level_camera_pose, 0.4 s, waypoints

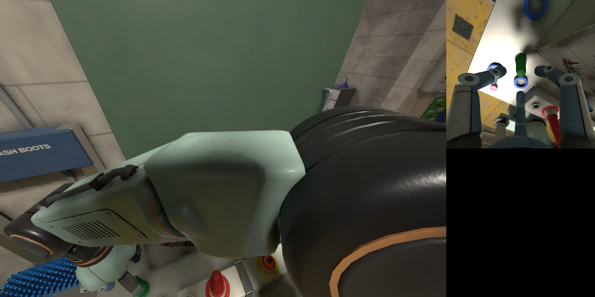R -230 455 122, 0 100 0, 90 -1 45, 56, tips 0 -36 146, 31 18 147, -31 18 147. Base. Camera 574, 0 56 83, 100 0 0
R443614280500600500590499545056t500500500i500500500m500500500 B500500500

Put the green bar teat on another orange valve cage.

R443623281500600500590499545038t500508500i491495500m508496500
